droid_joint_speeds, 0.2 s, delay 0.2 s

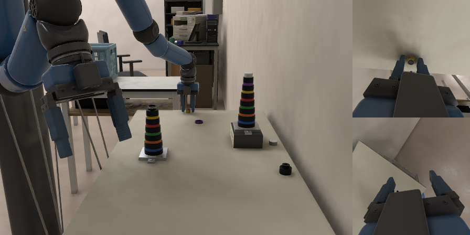R joints 30 -8 132 0 -100 0, 395 -398 278, 36 -21 -91, -50 -87 0, 94. L joints 73 28 41 0 -69 -154, 219 681 19, 0 0 -100, -99 -17 0, 35. Torso joints 831. Base. Camera 689 -862 480, -31 90 -30, 95 32 -1

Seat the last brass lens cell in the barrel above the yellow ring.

[0.00, 0.00, 0.00, 0.00, 0.00, 0.00, 0.00, 0.00, 0.00, -0.01, 0.00, 0.00, 0.00, 0.87, 0.000, 0.000, 0.000, 0.00]
